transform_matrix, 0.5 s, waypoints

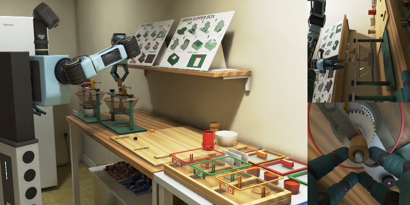R 483 -79 275, -1 0 -100, -58 81 0, 19, tips 18 -17 131, 19 18 131, -19 5 131, -19 -7 131. L 164 236 155, 21 -98 3, 3 -3 -100, 112, tips 19 66 131, 19 -66 131, -19 -66 131, -19 66 131. Base. Camera -824 -1454 448, 75 65 -16, 65 -76 -1
right matrix: -0.812 -0.584 -0.009 0.483 -0.584 0.812 -0.002 -0.079 0.008 0.003 -1.000 0.275; gripper: 0.019; thumb: 0.018 -0.017 0.131; index: 0.019 0.018 0.131; middle: -0.019 0.005 0.131; ring: -0.019 -0.007 0.131
left matrix: -0.977 0.031 0.212 0.164 -0.212 -0.028 -0.977 0.236 -0.024 -0.999 0.034 0.155; gripper: 0.112; thumb: 0.019 0.066 0.131; index: 0.019 -0.066 0.131; middle: -0.019 -0.066 0.131; ring: -0.019 0.066 0.131
base: 0.000 0.000 0.000

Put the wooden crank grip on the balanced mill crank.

right matrix: -0.811 -0.584 -0.009 0.483 -0.584 0.812 -0.002 -0.079 0.008 0.004 -1.000 0.273; gripper: 0.042; thumb: 0.018 -0.028 0.131; index: 0.019 0.029 0.131; middle: -0.019 0.025 0.131; ring: -0.019 -0.025 0.131
left matrix: -0.977 0.031 0.212 0.164 -0.212 -0.025 -0.977 0.236 -0.025 -0.999 0.032 0.155
